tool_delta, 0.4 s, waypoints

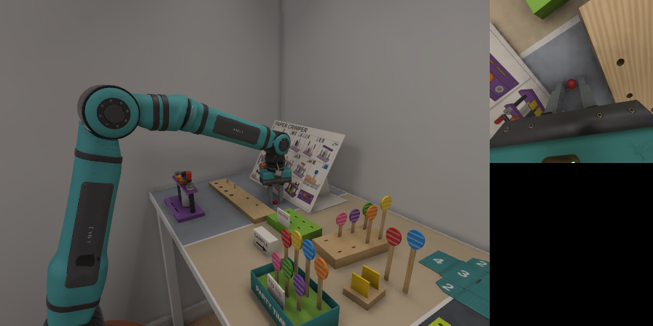R 100 464 968, -1 100 0, -97 0 -24, 27. Base. Camera 1281, -1 31 95, 100 4 0

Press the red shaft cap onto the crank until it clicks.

R500501504501500500483
